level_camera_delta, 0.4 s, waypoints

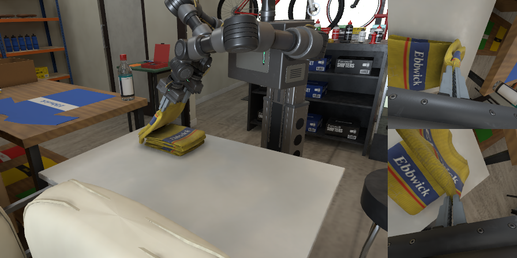R -56 356 1270, -39 88 27, -52 -45 73, 5. L -142 355 1147, -43 85 30, -70 -53 49, 4. Base. Camera 560, -1 37 93, 100 3 0

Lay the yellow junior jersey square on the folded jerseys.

R563571457500500499495 L562570457500500500496 B500500500
